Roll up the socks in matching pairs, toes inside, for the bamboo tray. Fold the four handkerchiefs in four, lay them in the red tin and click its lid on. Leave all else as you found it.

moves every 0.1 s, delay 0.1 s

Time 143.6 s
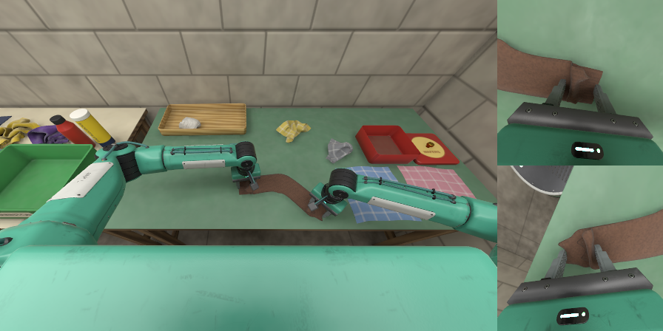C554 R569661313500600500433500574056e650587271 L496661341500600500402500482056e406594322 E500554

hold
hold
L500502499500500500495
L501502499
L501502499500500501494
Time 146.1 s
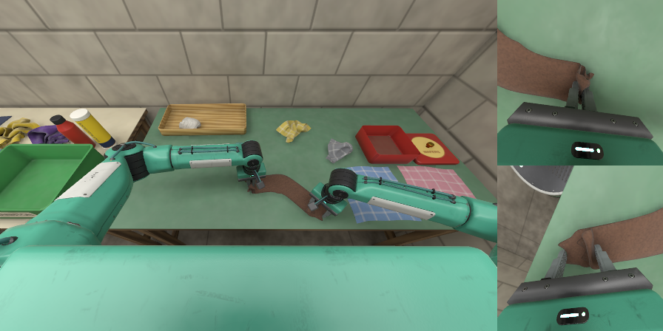C554 R569661313500600500433500574056e650587271 L501661342500600500402500482008e411595323 E500554

hold
R499494499e501495503 L500498499
R499488499 L501494499
R499482499 L502489499
R499479498 L502484499
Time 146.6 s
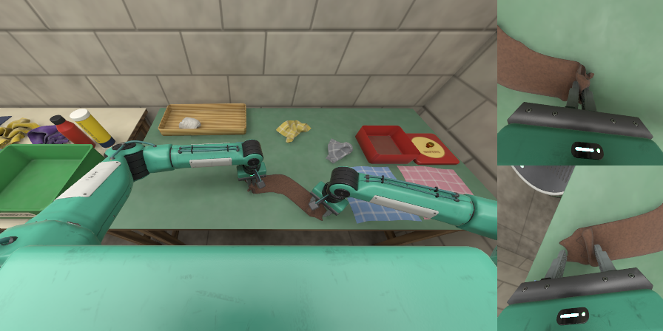C554 R569658312500600500433500574056e650585272 L501659342500600500402500482007e411595323 E500554

R499479499 L501480499
R499481499 L500479499
R499483500501499499500 L500477499501499500500
R499486501 L499475500502498500500
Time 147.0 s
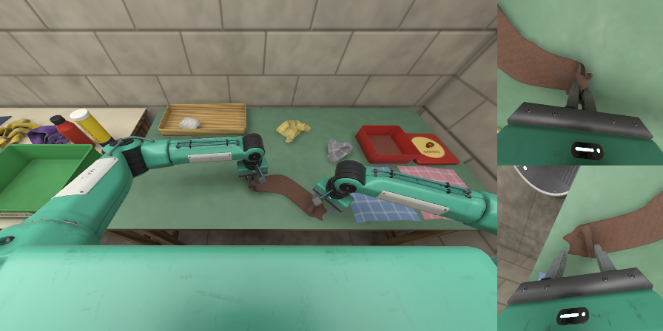C554 R569650313500600500433500574056e651582272 L502651342500600500402500482007e411592325 E500554

R500488502501498498500 L499472500502496499500
R500488504502498497500 L499469501503494499500e497486505
R500488506503497497500 L499466501504493498500e497485505
R500489507504497497500 L499464501504492498500e497484505
